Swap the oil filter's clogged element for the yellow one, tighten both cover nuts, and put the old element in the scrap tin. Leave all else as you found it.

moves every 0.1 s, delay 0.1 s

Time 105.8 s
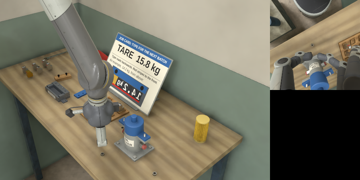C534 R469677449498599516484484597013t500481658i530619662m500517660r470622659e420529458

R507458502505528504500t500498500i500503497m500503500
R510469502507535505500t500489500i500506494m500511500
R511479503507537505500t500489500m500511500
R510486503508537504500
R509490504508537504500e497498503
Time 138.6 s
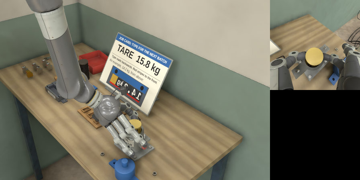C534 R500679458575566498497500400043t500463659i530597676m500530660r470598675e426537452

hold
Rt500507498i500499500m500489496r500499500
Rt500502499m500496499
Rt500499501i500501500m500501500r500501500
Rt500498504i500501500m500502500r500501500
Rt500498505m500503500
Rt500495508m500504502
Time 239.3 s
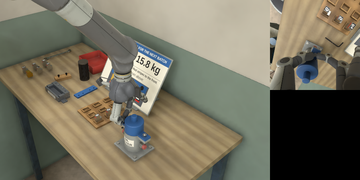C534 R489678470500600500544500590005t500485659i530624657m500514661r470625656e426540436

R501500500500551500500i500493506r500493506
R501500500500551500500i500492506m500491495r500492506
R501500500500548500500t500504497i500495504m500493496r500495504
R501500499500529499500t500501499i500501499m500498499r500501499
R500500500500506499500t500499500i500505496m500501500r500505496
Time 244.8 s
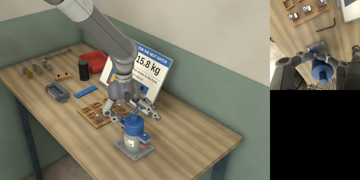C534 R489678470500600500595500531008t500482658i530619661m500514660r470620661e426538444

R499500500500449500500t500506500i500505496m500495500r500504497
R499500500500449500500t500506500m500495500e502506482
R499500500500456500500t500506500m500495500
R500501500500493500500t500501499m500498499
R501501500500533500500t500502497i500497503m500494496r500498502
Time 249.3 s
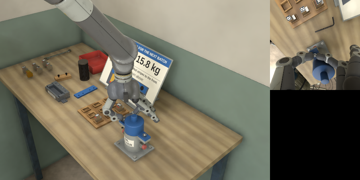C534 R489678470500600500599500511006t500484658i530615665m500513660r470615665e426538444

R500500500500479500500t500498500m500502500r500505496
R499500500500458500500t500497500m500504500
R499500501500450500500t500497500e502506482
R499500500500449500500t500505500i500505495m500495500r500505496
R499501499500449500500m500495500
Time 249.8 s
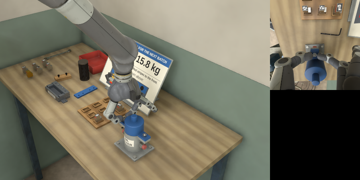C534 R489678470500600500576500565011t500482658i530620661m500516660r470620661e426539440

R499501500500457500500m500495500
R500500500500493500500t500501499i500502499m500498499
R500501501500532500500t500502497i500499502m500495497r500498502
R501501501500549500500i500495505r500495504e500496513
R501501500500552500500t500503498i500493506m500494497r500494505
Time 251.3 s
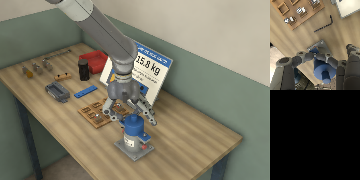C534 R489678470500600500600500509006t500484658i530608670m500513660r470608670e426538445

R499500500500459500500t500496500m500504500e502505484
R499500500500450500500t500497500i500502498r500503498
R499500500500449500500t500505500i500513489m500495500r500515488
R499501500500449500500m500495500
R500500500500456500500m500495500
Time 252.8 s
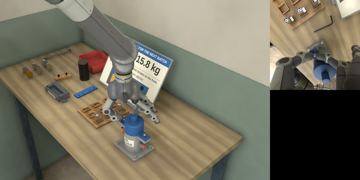C534 R489678470500600500599500514006t500484658i530618662m500513660r470618662e426538445

R499500500500450499500r500502499
R499500499500449499500t500505500i500505496m500496500r500506496
R499500500500449500500m500495500
R499501500499457500500
R500500500500493500500t500501499m500499499e501503496
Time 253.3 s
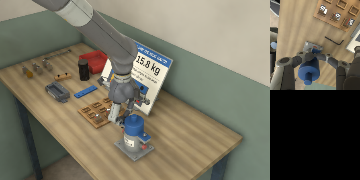C534 R489678470500600500546500589006t500485659i530624657m500514661r470625657e427540436

R501501501500532501500t500503497i500497503m500495497r500498502
R501501501500549500500i500494505r500496504
R501500500500551500500i500493506m500494497r500494505
R501500500500551500500t500504498i500492506r500493506
R501500500500547500500i500495504m500495498r500496503e499496514
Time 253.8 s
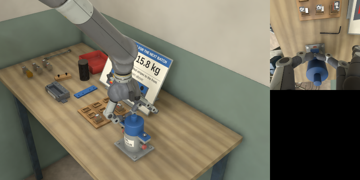C534 R489679470500600500591500542006t500484658i530618662m500513660r470620661e426539440

R501500500500529500500t500501499i500501499m500498499r500501499
R501500500500506500500t500499500i500505496m500501500r500504497
R500500500500479500500t500498500m500503500
R499500500500458500500t500497500
R499500499500450500500
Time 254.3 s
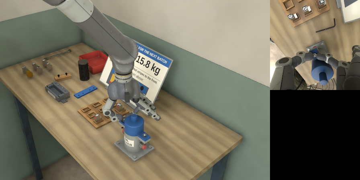C534 R489679470500600500595500531008t500483658i530620661m500515660r470620661e426539443

R499500500500449500500t500505499i500505496m500496500r500504496e502506482
R499501500500449500500t500506500
R499500500500457500500m500495500
R500500500500494500500t500501499m500499499r500501499
R500501501500532500500t500502498i500497503m500495497r500497503
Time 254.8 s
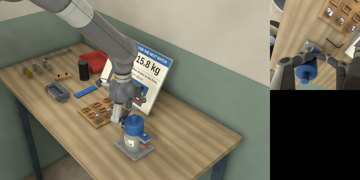C534 R489678470500600500540500592005t500485659i530625657m500514661r470624657e427541434

R501501501500548500500t500504496i500493506m500491495r500493506
R501500500500551500500t500505496i500493506m500490495r500493506e499496514
R501500500500552500500t500506496i500492506r500492506
R501500500500548500500i500492506r500492506
R501500500500529500500i500492506r500492506
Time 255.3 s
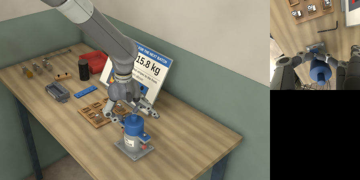C534 R489679470500600500597500524006t500484658i530616664m500513660r470616664e426539442

Ri500492505r500492505
Ri500492505r500492505
Ri500493504r500492505
Rt500505497m500493496r500495503
Rt500502499i500501499m500498499r500501499
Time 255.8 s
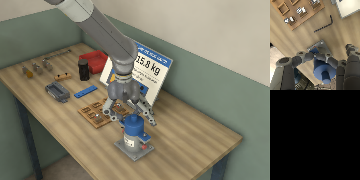C534 R489679470500600500600500508005t500484658i530604672m500513660r470604672e426538444

R500500500500497500500t500499500i500504498m500501500r500505497
R500500500500479500500t500498500m500502500
R499500500500459500500t500496500m500504500
R499500499500450499500t500497500m500503500e501505482
R499500500500449500500t500505500i500517487m500496500r500517487
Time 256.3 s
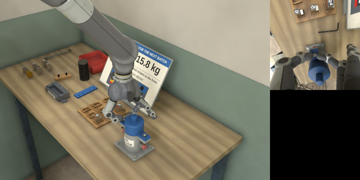C534 R489678470500600500592500540009t500482658i530608670m500515660r470607670e426539441

R499501500500449500500m500495500
R499501500500456500500m500495500
R500500500500494500500t500501499m500499499
R500501501500534500500t500502498i500500499m500495497r500499501e500497509
R501501501500551500500t500503497i500496503m500494496r500493506
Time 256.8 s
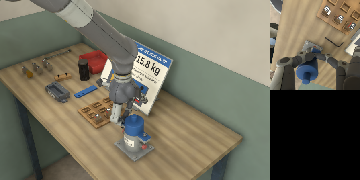C534 R489678470500600500552500586006t500484659i530624657m500514660r470624658e427541435

R501500500500550500500t500503498m500495497r500495504
R500500500500530500500t500502499i500501500m500498499r500500499
R500500500500509500500t500500501m500501500r500505496
R500500500500501500500t500498500i500503498m500502500
Rt500497500m500504500
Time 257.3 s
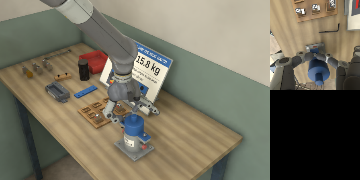C534 R489678470500600500590500543007t500483659i530623658m500514660r470623658e426539441

Rm500503500
hold
Rt500500499
Rr500500499
R500495500
R500490500i500502498r500502498
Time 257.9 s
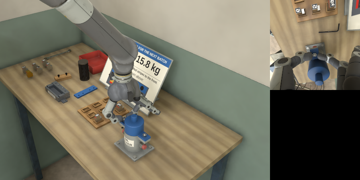C534 R489678470500600500590500543013t500481658i530623659m500517660r470622659e426539441

R499487500
R499487500
R500492500
Ri500503497
hold
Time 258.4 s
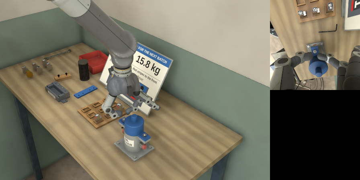C534 R489673470500600500590500543013t500481658i530623659m500517660r470623659e424535440

hold
R500487500
R500475501e491487496
R497470502
R494472505t500496500m500503500
R489477513501500498500
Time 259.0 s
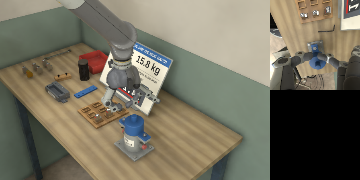C534 R489666471501600500590499543013t500481658i530622659m500517660r470623659e420530439

R482483522502499497500t500497500
R474489530503498496500
R469495535503499495500
R466497538504499494500
R465497539504498494500e481482515
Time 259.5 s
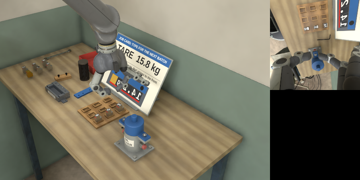C534 R478656484508600504589491545019t500478658i530622659m500520660r470623659e411519444

R465497539504498494500e482484518
R465498540504498494500e481485523
R465498539504498495500
R465498538504499495500
R469499535504499495500
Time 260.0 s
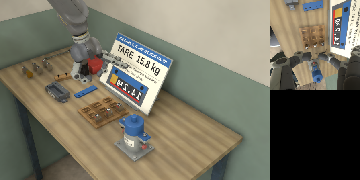C534 R459654507519597512586477547019t500477658i530622659m500520660r470623659e400510456

R472499533504499495500
R475500529504499496500
R477501525504499497500
R480501523504499498500
R481500522505499498500
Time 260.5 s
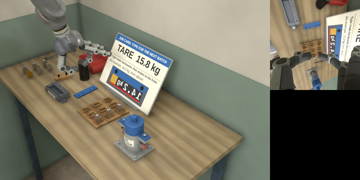C534 R444654524527594520582466546019t500477658i530622659m500520660r470623659e388505473

R481501522505500498500
R480502522505500499500
R480502522505499499500
R478503525506499499500e474503527
R472504532509499500500e473505530
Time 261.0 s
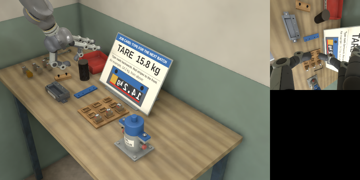C534 R433655537530591529581460543019t500477658i530622659m500520660r470623659e377505486

R467505537511498502500e480506525
R467505538512498503500e490508519
R468507537513498506500e501509514
R468508537514497509500
R468509538513496512500
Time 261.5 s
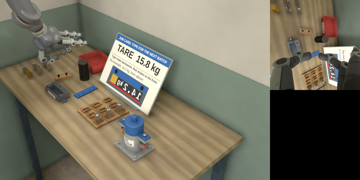C534 R415657558524584548582456536019t500477658i530622659m500520660r470623659e368509499

R469509538512496515500
R470509538512495517500e537520503
R470509538510494519500e541524502
R469509539507493522500e546529500
R470509539505493523500e547534500
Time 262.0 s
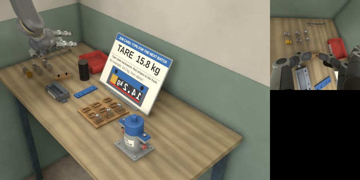C534 R397663580497575566589473535019t500477658i530622659m500520660r470623659e384518502

R472509537503493523500e542537502
R476507534501493521500e532536506
R480506529499494518500e520532511
R484505523498495514500
R490503515498496509500
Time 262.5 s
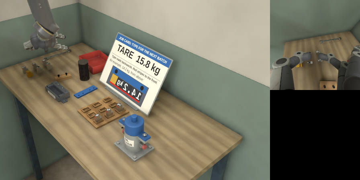C534 R382667598463565566589505545019t500477658i530622659m500520660r470623659e402537506

R496501507499498504500
hold
hold
hold
hold
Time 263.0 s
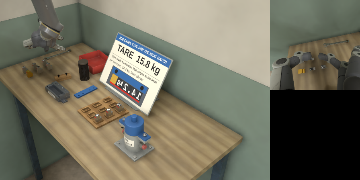C534 R378668603453562563586516549019t500477658i530622659m500520660r470623659e403541509

hold
B506500503
B519500508
R501501501500500501500 B535500515
B547501520
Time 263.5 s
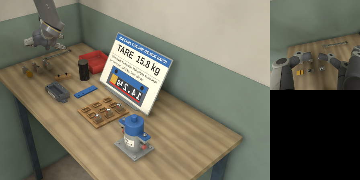C534 R379667608452562562585516550019t500477658i530622659m500520660r470623659e405541512

B553501523
B554501523
R499500500 B551501522
B544501519
R500499500 B531501513
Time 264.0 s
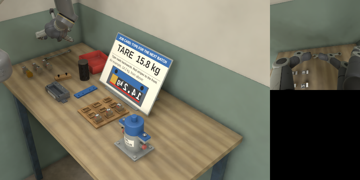C534 R385668632446562558580517557019t500477658i530622659m500520660r470623659e419541537

B516500506
R499498497
hold
hold
hold
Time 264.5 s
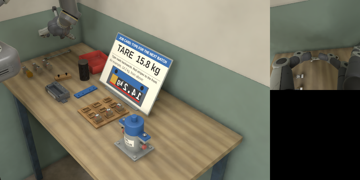C534 R386668637445562557579516559019t500477658i530622659m500520660r470623659e423541546

hold
hold
R494509504
R488520510
R483528514
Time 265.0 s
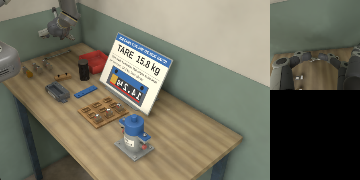C534 R385671638445562557579517559019t500477658i530622659m500520660r470623659e423543547

R481531516
R484528512
R488522509
R493517505
R497514501
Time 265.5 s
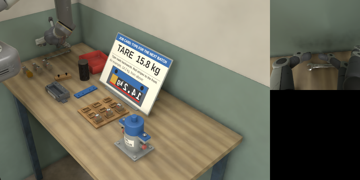C534 R377685645445562557579517559019t500477658i530622659m500520660r470623659e421557555

R502511497
R506507493
R509503490r500502498
R511501488
R512501487
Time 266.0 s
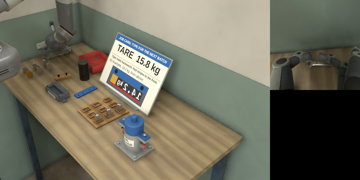C534 R378690643445561557579516559019t500477658i530622659m500520660r470623659e423561555

R512500487
R509495490r500503497
R506489493
R502484496r500505495
R500482499r500504496
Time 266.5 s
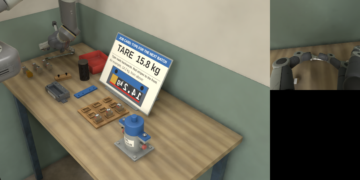C534 R384686637446562557580516558020t500477658i530622659m500520660r470622659e426557552

R500489500
hold
R500500500
hold
R500498500
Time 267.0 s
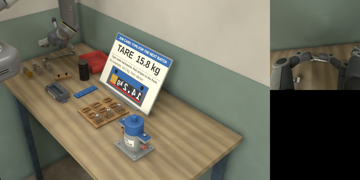C534 R384682637445562557579516558020t500477658i530622659m500520660r470622659e425553550

R499492499499503499500
R499486499498506498500
R498488498497510497500e499482491
R497494496495514496500e497484493
R498497495494515496500e482480501
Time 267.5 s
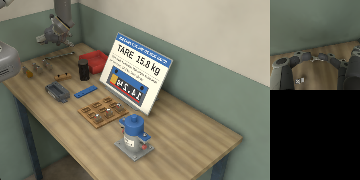C534 R383678636455566561587516547020t500477658i530622659m500520660r470622659e425547548

R497498496493516496500e460475511
R497499496492518496500e449474514
R497498497491520497500e446476513
R500498498489522498500
R503498500486526500500
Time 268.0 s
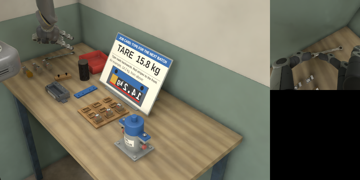C534 R383677634480577560598516513020t500477658i530622659m500520660r470622659e405535552

R505498504483530502500
R508498507481531505500
R512498510482531508500
R517499512482530508500
R518500514481530508500e495518513
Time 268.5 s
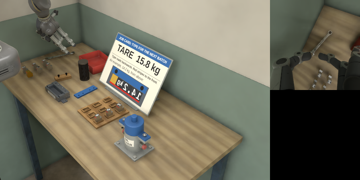C534 R388677636499593537586519452020t500477658i530622659m500520660r470622659e388530555

R519501516481530507500
R520505516482529505500
R517510514485526503500
R513517509488520501500
R508525505493512500500
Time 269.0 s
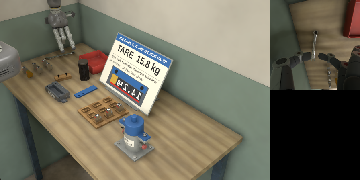C534 R398680643500600505546504411020t500477658i530622659m500520660r470622659e384545565

R504529502497506500500
R502526500
R500518500
R500508499
R500502499
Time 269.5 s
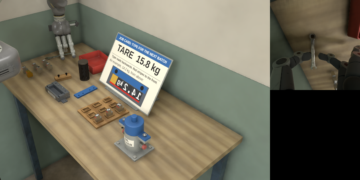C534 R399693644500600500538500408020t500477658i530622659m500520660r470622659e384560571

hold
hold
R498507501500502500500
R496514502500504500500
R496516502500504500500
R498513502
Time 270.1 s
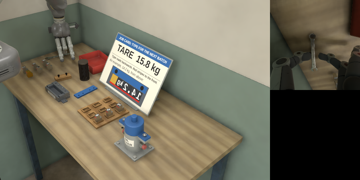C534 R399697644500600500535500406020t500477658i530622659m500520660r470622659e383563572

R500512501500501500500
R501510500
R500506500
hold
R500500499
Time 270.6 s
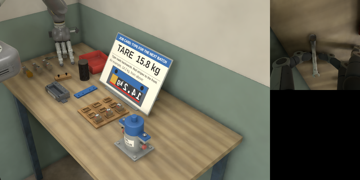C534 R398703645500600499533500406020t500477658i530622659m500520660r470622659e383568573

hold
R500500500
hold
Rt500505500i500502498m500495500r500503498
hold
Rt500505500m500495500
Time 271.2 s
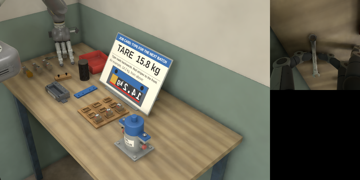C534 R398703645500600500533500406015t500479658i530622660m500518660r470623658e383568573

Rt500504500m500495500
Rt500503500m500495500
Rt500501500m500495500
Rt500500499m500498498r500499501
Rt500502498i500500499m500496497r500495505
R500498500i500498502r500493506
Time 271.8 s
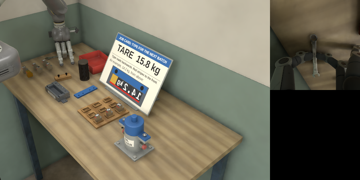C534 R398702645500600500533500406007t500482658i530621660m500513661r470624657e383568573

R500495500t500503498i500497502m500495498r500493506
R500491500t500503499i500498501r500494504
R500489500i500499501r500494504
R500487500t500504498i500501500m500495498r500494504
R500487500i500500499r500492505
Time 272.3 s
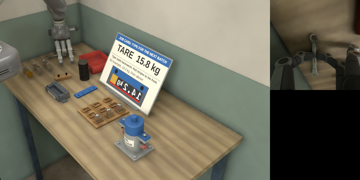C534 R398699645500600500533500406005t500483658i530613667m500512660r470614665e383565572

R501489500t500505497i500498502m500493497r500492505
Ri500492505r500492505
R500499500i500492505r500492505
Rt500506497i500492505r500492504
Ri500493504r500494503
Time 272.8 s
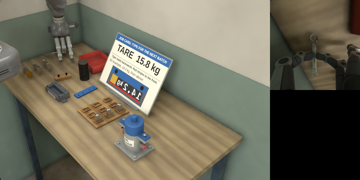C534 R398695645500600500533500406005t500483658i530607670m500511660r470603672e382562571

R500493500i500494503r500495502e503495498
R500481500e502485495
R502473497500499500500i500496502r500497501e501478493
R504472492500497500500e502475491
R509475483500493500500i500496501e508472488
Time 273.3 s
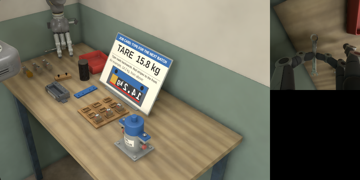C534 R398688645500600500534500406005t500483658i530599675m500512660r470596676e383556570

R515477472500489500500
R520480463500485500500
R523482457499482500500
R523483455499481501500
R524484455499482501500
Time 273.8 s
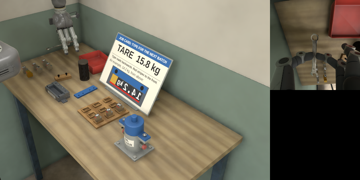C534 R407676628500600500555500417005t500483658i530595676m500512660r470595676e390537559

R524484455499482500500
R524484455499481500500
R523483455499481500500
R524484455499482500500
R524485455499482501500e520479466
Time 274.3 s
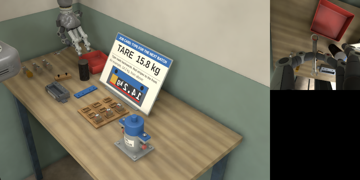C534 R420667602500600500582500442005t500483658i530595676m500512660r470595676e400521543

R524485455499482501500e520481465
R525486455499481500500
R525487454499481500500
R524488454499481500500
R524489454500481500500
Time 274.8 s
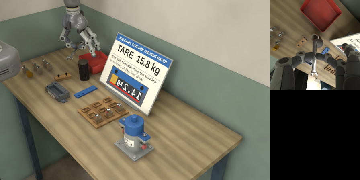C534 R433659577500600500597500476005t500483658i530595676m500512660r470595676e408510523

R524490454500481501500
R524491454499481501500
R525492454499481500500
R525493454499481500500
R524494453499481500500
